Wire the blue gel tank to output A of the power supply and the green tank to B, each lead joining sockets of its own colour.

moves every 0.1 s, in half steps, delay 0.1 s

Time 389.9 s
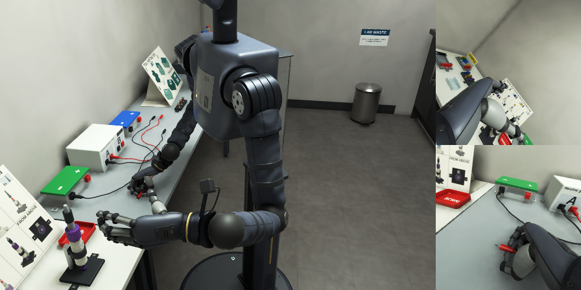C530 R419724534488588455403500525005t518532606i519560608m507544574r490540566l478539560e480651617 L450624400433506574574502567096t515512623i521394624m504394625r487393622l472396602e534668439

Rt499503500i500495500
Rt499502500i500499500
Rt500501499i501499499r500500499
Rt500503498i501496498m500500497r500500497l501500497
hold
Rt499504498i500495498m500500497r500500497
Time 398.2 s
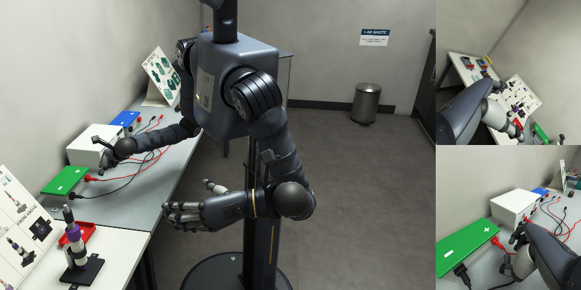C530 R382698543444582487476499597013t517527606i517567607m506543574r490540566l478539559e470669582 L485623408427522565566498575096t515512623i521394624m504394625r487393622l472396602e557664453

R513500492499494506500 L597486527492492485500
L581488528492492485500
L557490525496494489500e524484530
L536494519499498496500
L517498511
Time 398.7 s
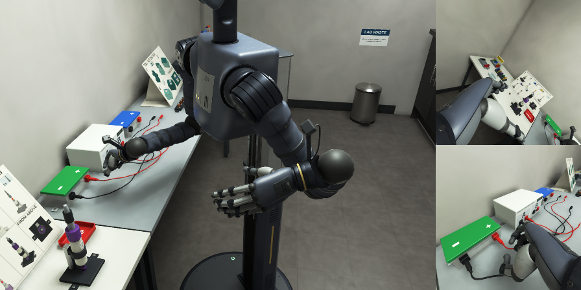C530 R386697540441579483470499595013t517527606i517567607m506543574r490540566l478539559e474669584 L508620414426536557559494580096t515512623i521394624m504394625r487393622l472396602e570657464

hold
hold
hold
L500500500
B500500497
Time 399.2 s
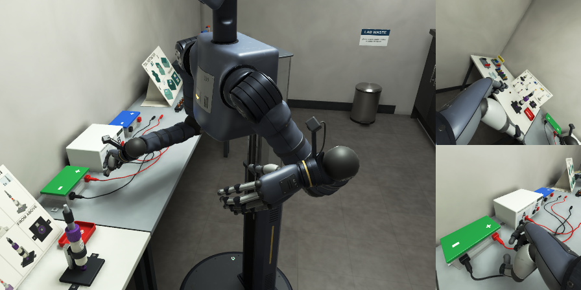C530 R385697540441579483470499595013t517527606i517567607m506543574r490540566l478539559e474669584 L510620416426536557560494580096t515512623i521394624m504394625r487393622l472396602e570657465

B500500493
B500500487
B500500481
B500500476
R500500502 B500500471
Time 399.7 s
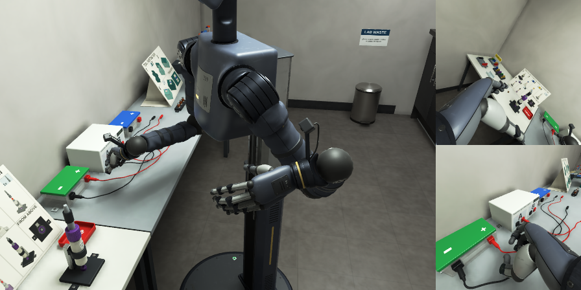C530 R387697546441579485474499597013t517527606i517567607m506543574r490540566l478539559e476669586 L506620416429536560563494577096t515512623i521394624m504394625r487393622l472396602e568657463

B500500466
R502500502 B500500461
Re497498508 B500500457
L498500502 B500500452
B500500448
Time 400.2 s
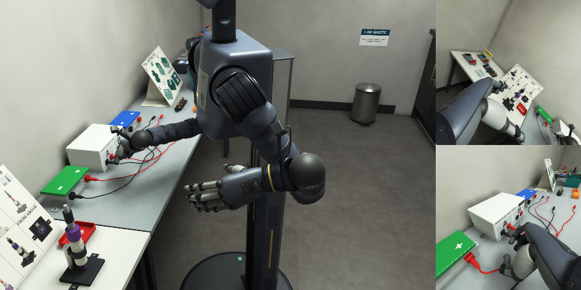C530 R392697564439579494488498599013t517527606i517567607m506543574r490540566l478539559e485669591 L491620418438536570573494568096t515512623i521394624m504394625r487393622l472396602e560657457

B500500443
B500500440
B500500436
R500500502 L500500500 B500500432
B500500428
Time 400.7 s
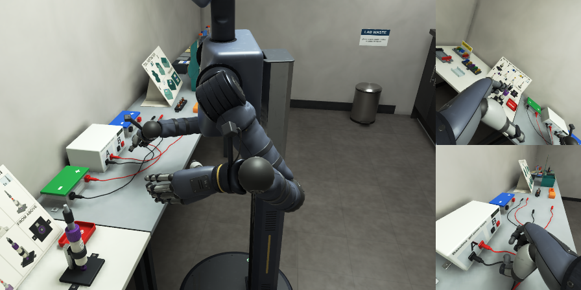C530 R406697593439579509513499599013t517527606i517567607m506543574r490540566l478539559e504669597 L467620427457536583588494548096t515512623i521394624m504394625r487393622l472396602e542657447

B500500426
B500500423
B500500421
B500500418
B500500417
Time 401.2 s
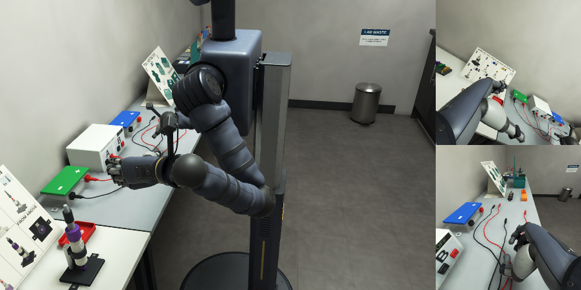C530 R429697618444579524538499593013t517527606i517567607m506543574r490540566l478539559e522669597 L445620443480536591597494524096t515512623i521394624m504394625r487393622l472396602e525657443

R502500500 B500500415
B500500413
B500500412
L500500500498500500500 B500500412
B500500412
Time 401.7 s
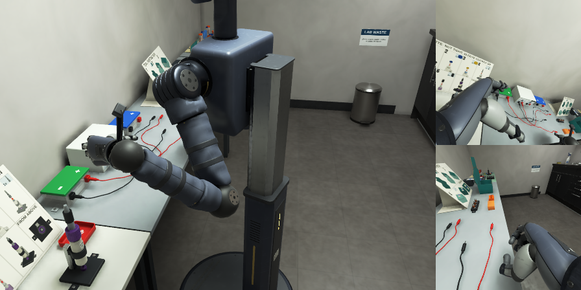C530 R468697642456579542567499574013t517527606i517567607m506543574r490540566l478539559e551668589 L423620472513536592599494489096t515512623i521394624m504394625r487393622l472396602e496657445

B500500412
B500500412
B500500413
B500500414
B500500415
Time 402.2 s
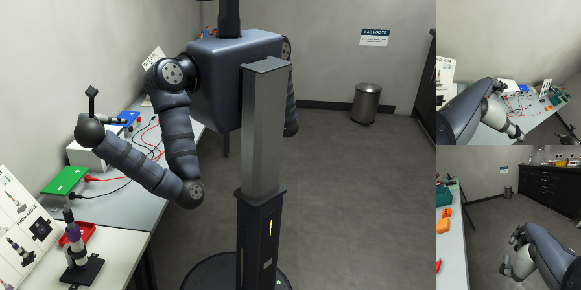C530 R510697651471579554587499548013t517527606i517567607m506543574r490540566l478539559e571668574 L412620504541537583590494458096t515512623i521394624m504394625r487393622l472396602e473657455

B500500416
B500500419
B500500422
B500500424
B500500427
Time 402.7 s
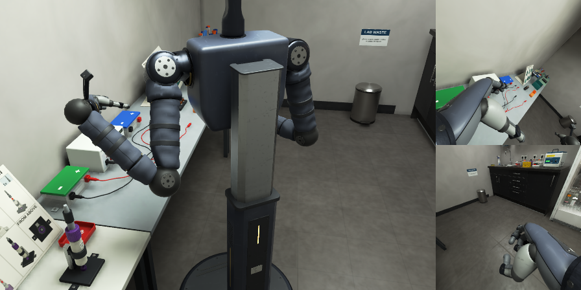C530 R545697647487579560597499523013t517527606i517567607m506543574r490540566l478539559e583668559 L412620532562537569576494435096t515512623i521394624m504394625r487393622l472396602e458657467

B500500430
B500500434
B500500437
R498500500 B500500441
B500500446
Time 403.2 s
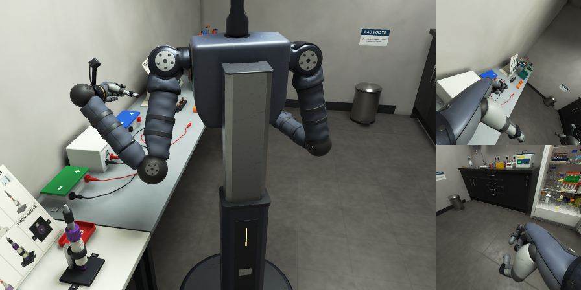C530 R576697636502579561600499498013t517527606i517567607m506543574r490540566l478539559e591668540 L418620557577537551557494418096t515512623i521394624m504394625r487393622l472396602e447657483

B500500450
B500500454
R500500502 L500500498 B500500459
B500500464
B500500469
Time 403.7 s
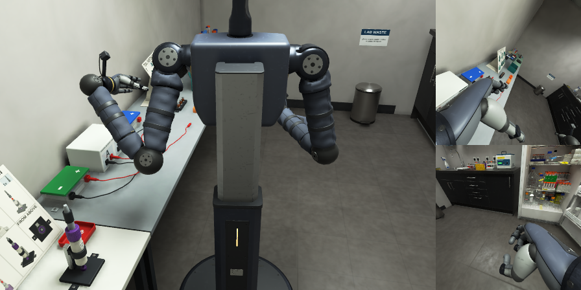C530 R595697624513579560598499481013t517527606i517567607m506543574r490540566l478539559e593669526 L426620573585537537542494410096t515512623i521394624m504394625r487393622l472396602e441657496

B500500474
B500500479
B500500484
R498500502 L498500498 B500500490
B500500495
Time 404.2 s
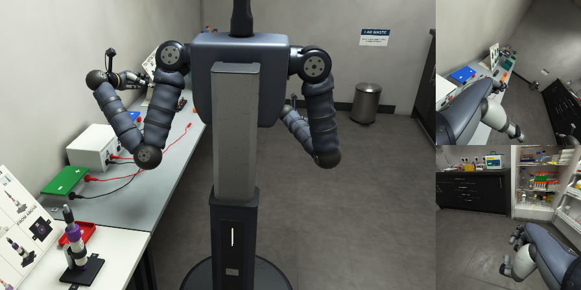C530 R603697617518579559596499473013t517527606i517567607m506543574r490540566l478539559e593669519 L431620581588537530534494406096t515512623i521394624m504394625r487393622l472396602e440657503

B502500499
B508500500
B516500501
L501500506 B525500501
R501502504 B532500501
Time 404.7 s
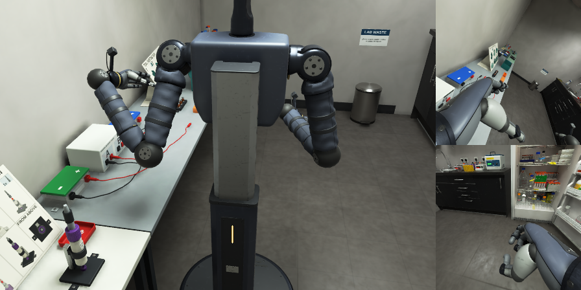C530 R604697620518579559596499472013t517527606i517567607m506543574r490540566l478539559e593669522 L432620584588537530534494406096t515512623i521394624m504394625r487393622l472396602e440657507

B539500500
B545500500
B552500500
B557500500
R501502504 B562500500
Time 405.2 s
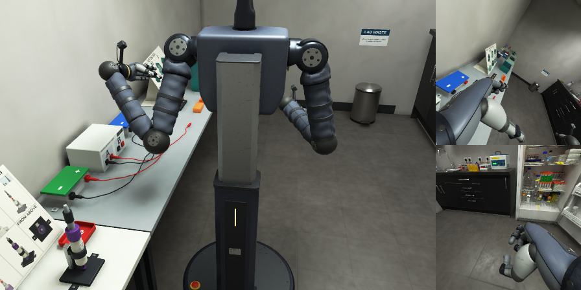C530 R608697644518579559596499473013t517527606i517567607m506543574r490540566l478539559e597669543 L435620608588537530534494406096t515512623i521394624m504394625r487393622l472396602e443657528

B565500500
B568500501
B571500501
B573500500
B573500500
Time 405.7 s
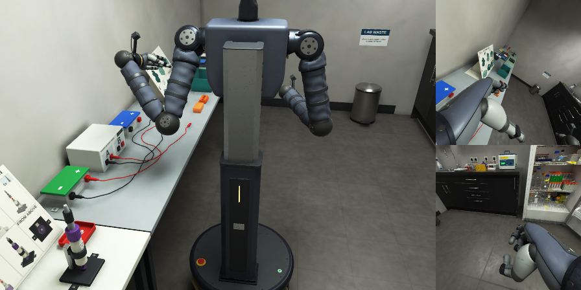C530 R614697684518579559596499473013t517527606i517567607m506543574r490540566l478539559e603669586 L441620648588537530534494406096t515512623i521394624m504394625r487393622l472396602e450657571

B572500500
B571500500
B569500500
B566500500
B562500501
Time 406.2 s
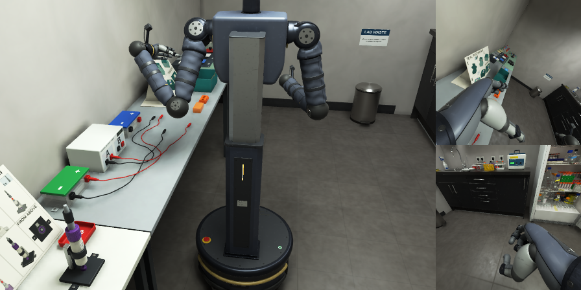C530 R619697721518579558596499473013t517527606i517567607m506543574r490540566l478539559e609669623 L447620685588537530534494406096t515512623i521394624m504394625r487393622l472396602e455657608

B558500501
B553500500
B547500500
B540500500
B533500500
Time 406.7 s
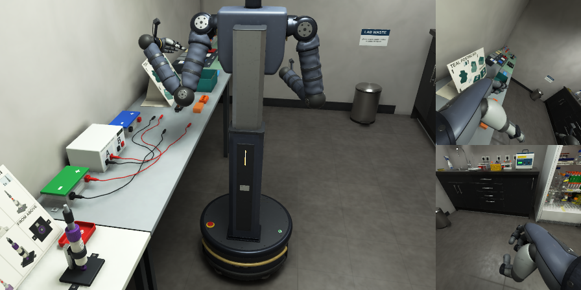C530 R623697746518579558596499473013t517527606i517567607m506543574r490540566l478539559e612669646 L450620710588537530534494406096t515512623i521394624m504394625r487393622l472396602e459657631

B526500500
B519500500
B511500500
B504500502
B500500509
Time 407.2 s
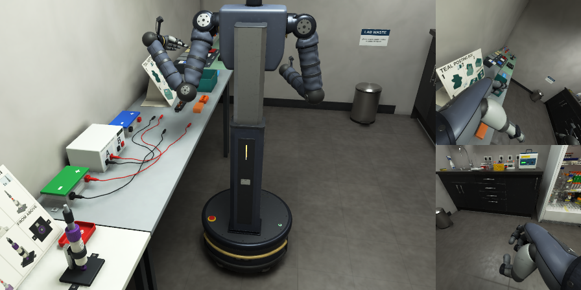C530 R624697757518579558596499473013t517527606i517567607m506543574r490540566l478539559e614669659 L452620721588537530534494406096t515512623i521394624m504394625r487393622l472396602e460657643

B499500522
R498500500 B499500536
R497500504500498500500 B500500548
L498500500 B500500557
B500500566
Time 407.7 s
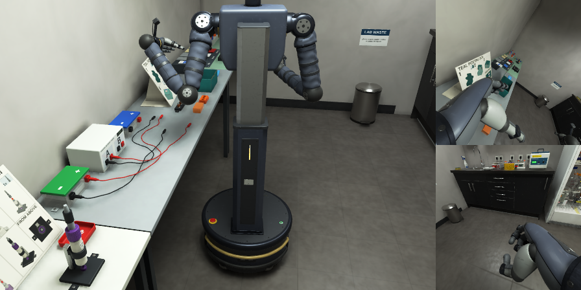C530 R612697766510579560599499485013t517527606i517567607m506543574r490540566l478539559e614669666 L445620710584537540545494411096t515512623i521394624m504394625r487393622l472396602e462657636

B500500572
B500500576
R498500500 B500500577
B500500576
B500500573
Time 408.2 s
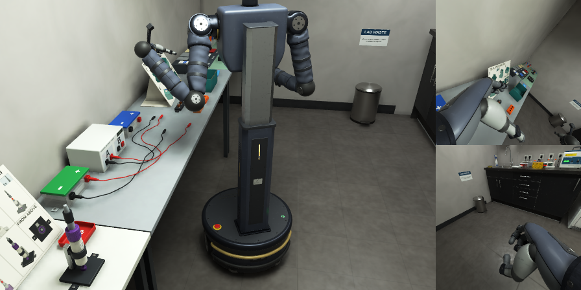C530 R580697783493579561599499512013t517527606i517567607m506543574r490540566l478539559e609669686 L435620683570537561568494427096t515512623i521394624m504394625r487393622l472396602e471656617

B500500568
B500500560
R502500500 B500500550
B500500539
L502500502 B500500527
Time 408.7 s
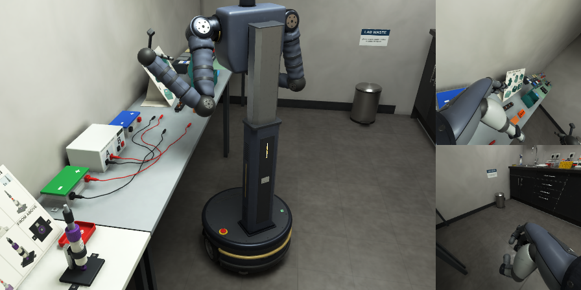C530 R550697790479579558594499535013t517527606i517567607m506543574r490540566l478539559e599669705 L432620659553537576583494445096t515512623i521394624m504394625r487393622l472396602e485656601

R502500500 B500500514
R504500501 L500500502
L500500502
hold
hold
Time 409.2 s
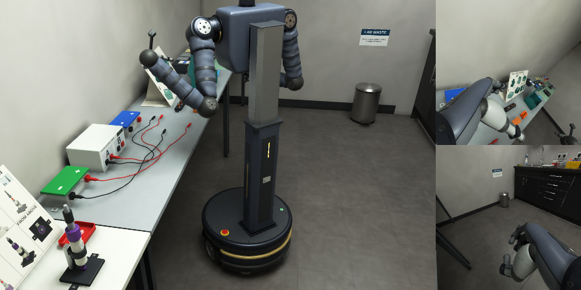C530 R547697790478579557593499538013t517527606i517567607m506543574r490540566l478539559e599669706 L432620656552537577584494447096t515512623i521394624m504394625r487393622l472396602e486657600

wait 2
Li499500500m500508500r500502501
Li497500500m500530494r500525500l501510505
Li495500500m501552474r501555484l504540505
Li495500500m502550454r502558458l507562483
Lm502528458r502536448l506550456
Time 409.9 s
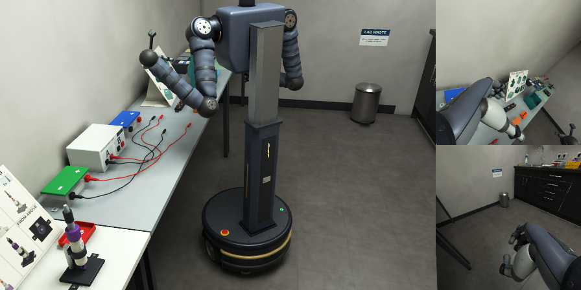C530 R547697790478579557593499538013t517527606i517567607m506543574r490540566l478539559e599669706 L432620656552537577584494447085t515512623i518395624m504429616r488424620l473412609e486657600

Lr501511464l503522457
Lr501501485l500501478
Lr501500496l500499494
Ll501500498
Lt500498500i500504501r500500499l500500497
L489498504498496498500t500490501i500516501
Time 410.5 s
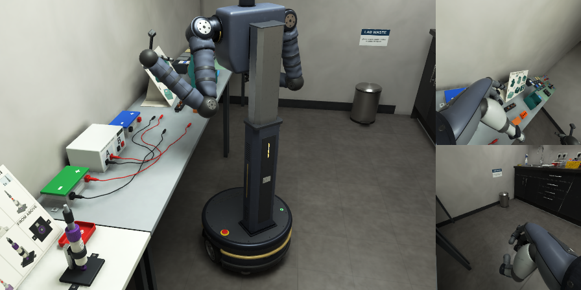C530 R547697790478579557593499538013t517527606i517567607m506543574r490540566l478539559e599669706 L432620656552537577584494447072t515512623i515395624m506457575r490460567l479462563e486657600

L476496509499492496500t500487501i500517497
L455492518495488493500t500487498i500513492
L434488525493482491500t500488492i501512483
L414490532490478488500t500486484i501511487
L404492536488474488500t500490485i501510492
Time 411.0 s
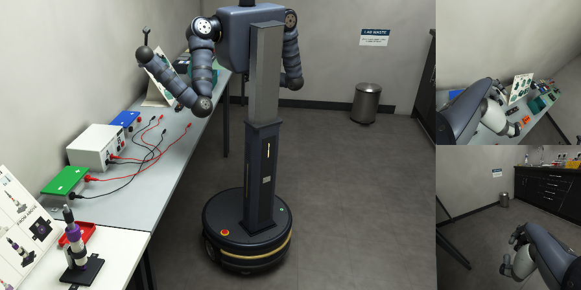C530 R547697790478579557593499538013t517527606i517567607m506543574r490540566l478539559e599669706 L423619660547537580588488454042t515494621i515418615m506457575r490460566l478461560e478655597

L399498540483472489500t501489490i501510498
L399508540481470491500t501489497i501505500
L409528541475470494500t501493499i501505500
L421550539468470499500t500498500
L447576531465474503500
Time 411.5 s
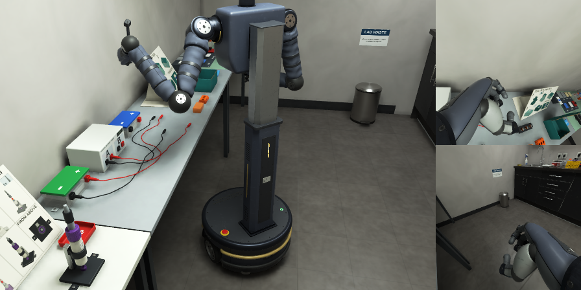C530 R547697790478579557593499538013t517527606i517567607m506543574r490540566l478539559e599669706 L397621670531547583594474479018t517477607i517431608m506457575r490460566l478461560e456646591

L477594521465480507500t500498500
L506604511468486509500t501496500
L528606502474492512500t500498499i500503499l501500499
L539604496478498513500t500501500i499500500
L545600495480502511500t500498499i500502499m500500499
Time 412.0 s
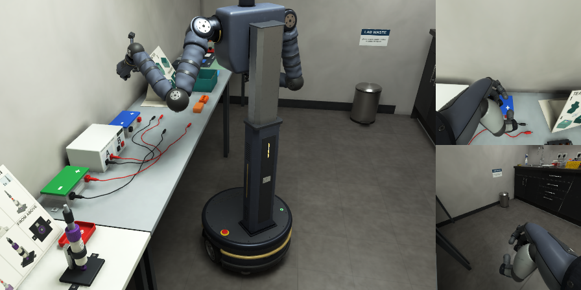C530 R547697790478579557593499538013t517527606i517567607m506543574r490540566l478539559e599669706 L391646675515570569598478502013t517474606i518434607m506457575r490460566l479461560e458644589

L550598493482504510500t501498500i500499500m499500500
L552598490486506510500m499500500
L554598488488508510500t500500501i500499501
L557596486489508508500
L559594486489508508500m501500500
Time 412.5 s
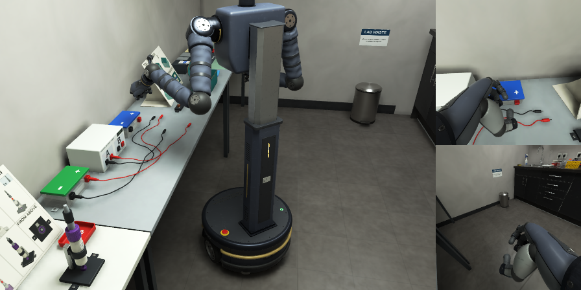C530 R547697790478579557593499538013t517527606i517567607m506543574r490540566l478539559e599669706 L404673672510581558599488500012t518472606i518434607m506457574r490460566l479461559e481647589

L559594486491510509500
L559594486493510509500
L559594486493512509500
L554586488493512507500
L546576487495512505500
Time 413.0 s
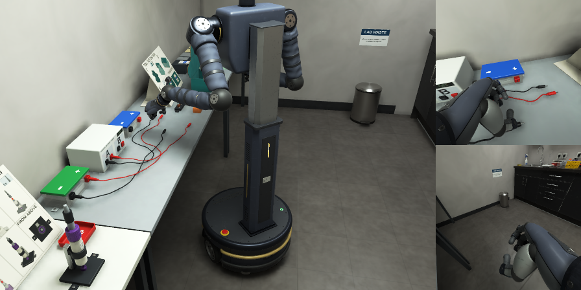C530 R547697790478579557593499538013t517527606i517567607m506543574r490540566l478539559e599669706 L421701668508587549599497490012t517473607i518434608m507457574r490460566l479461559e503644591

L532560491497510506500
L519542493497508504500
L510522498498504502500
L504508501
hold
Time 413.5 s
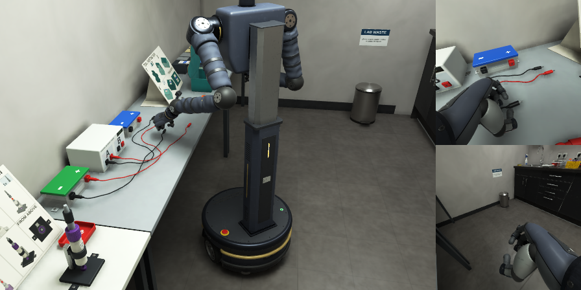C530 R547697790478579557593499538013t517527606i517567607m506543574r490540566l478539559e599669706 L428713666508588546599500483012t517473607i518434608m507457574r490460566l479461559e505642590

hold
L493512507
L485524516
L483538520
L483546518500498500500
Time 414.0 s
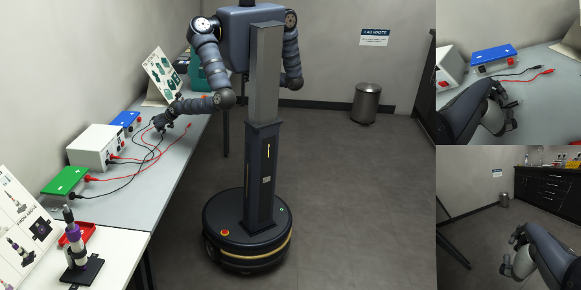C530 R547697790478579557593499538013t517527606i517567607m506543574r490540566l478539559e599669706 L426716669508588546599500483012t517473607i518434608m507457574r490460566l479461559e503647593

L490542513
L497530506
L500516500
L500506498
hold
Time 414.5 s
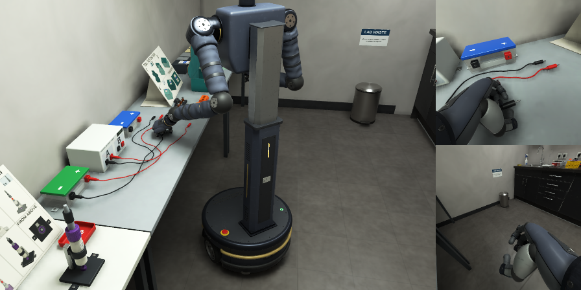C530 R547697790478579557593499538013t517527606i517567607m506543574r490540566l478539559e599669706 L424724671508588547599500484012t518473606i518434608m507457574r490460566l479461559e501650597

Lt499500500
hold
Lt499498500i499501500
Lt499495500i500505500
hold
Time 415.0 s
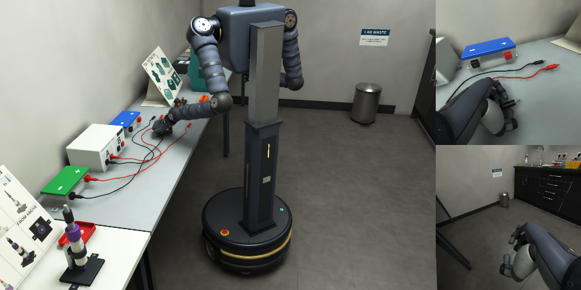C530 R547697790478579557593499538013t517527606i517567607m506543574r490540566l478539559e599669706 L424724671507588546599500484011t518472606i517434607m507457574r490460566l479461559e501650597

Li501505500
Li501504500
Lt499498500i500504500
Lt499498501i500504501
Lt499501501i500504501
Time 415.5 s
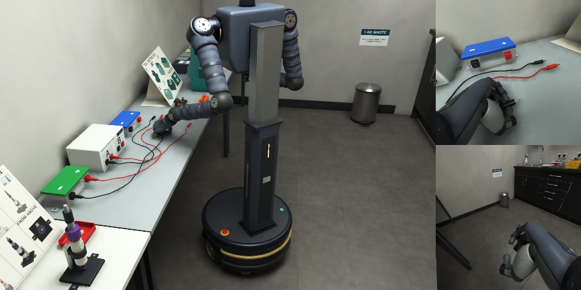C530 R547697790478579557593499538013t517527606i517567607m506543574r490540566l478539559e599669706 L424724671507588546599500484004t518468606i519441607m507457574r490460566l479461559e501650597

Lt500499499i500501499
Lt500496498i501504498m500500497r500500498l500499498
Lt500494498i501504498r500500497l501500497
Lm500500497r500500497l501500497
Lm500500497r500500497l501500497
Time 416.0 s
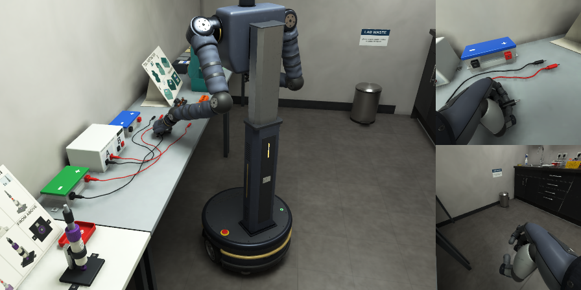C530 R547697790478579557593499538013t517527606i517567607m506543574r490540566l478539559e599669706 L424724671507588546599500484002t518466606i519443607m507457572r490460564l479461558e501650597

Lm500500497r500500497
Lm500500497r500500497l500500498
Li501505498m500500497r500500497l500500498
L500496498t501488494i502512494m500500497r500499498l500499499
L497486493t502479487i504519486m500499498l500499499
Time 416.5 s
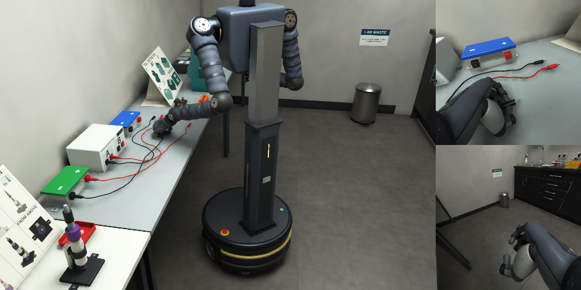C530 R547697790478579557593499538013t517527606i517567607m506543574r490540566l478539559e599669706 L424724671507588546599500484001t518466606i519443607m507456567r491460560l479461554e501650597

L489474480500494500500t503478486i504520485m500499498r499499499l500499499
L481470463500488498500t502482490i503516489m500499498r499499498l500499498e508484485
L472468443498482498500t502487493i503513492m500500497r500499498e507478481
L462468426498478498500t501489494i502511493m500499498r500499498e505476477
L458470413499474496500r500499499l500499499e504474474
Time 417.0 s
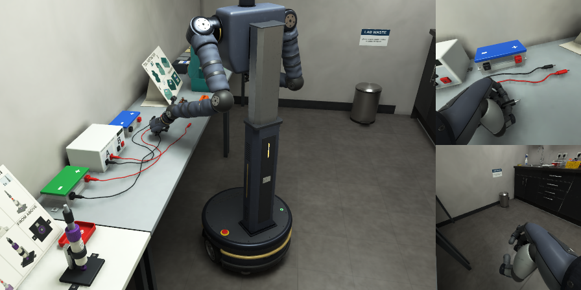C530 R547697790478579557593499538013t517527606i517567607m506543574r490540566l478539559e599669706 L420718663505588546600499492000t518465606i519444607m507455563r490459557l479459552e502647593

L457472409499474496500r500499499
L455472406499472496500
L457474407501472496500
L457474405501470496500
L457474405499468494500
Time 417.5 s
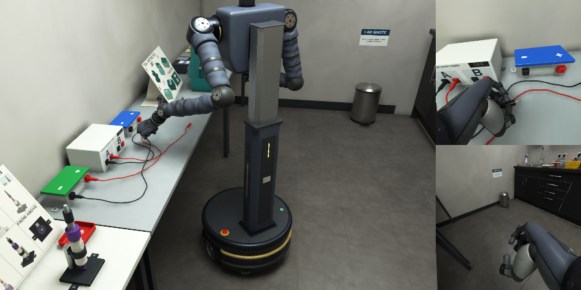C530 R547697790478579557593499538013t517527606i517567607m506543574r490540566l478539559e599669706 L409711639497589546598495517001t518465606i520443608m507454562r490458556l478458551e502640587

L459474407499466494500
L463474410501466494500
L466476416501464494500
L469478425501462494500
L475482438501462496500t502486493i501513492r499499500
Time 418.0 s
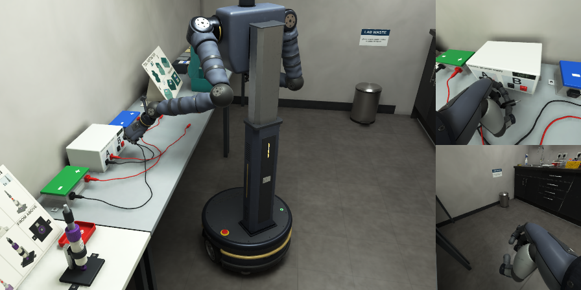C530 R547697790478579557593499538013t517527606i517567607m506543574r490540566l478539559e599669706 L398704614488589544588489546001t518465606i520443608m507454562r490458556l478458551e501638584

L479486448501464496500t502488494i501512493
L484490459501464494500t502487493i501513492
L486494470503464494500t502488494i500512493
L490500482503464494500t502487493i501513492
L495506495503462496500
